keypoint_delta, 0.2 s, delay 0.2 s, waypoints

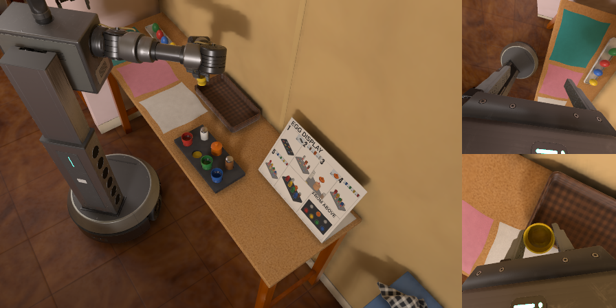R -131 1368 1427, 11 94 33, 96 -1 -29, 51. L -720 1136 1626, 0 100 0, 83 0 56, 110. Camera 1486, 1 82 58, 100 -1 0

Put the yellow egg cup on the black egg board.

R509497449505500499496501499 L500500500498500501500500499
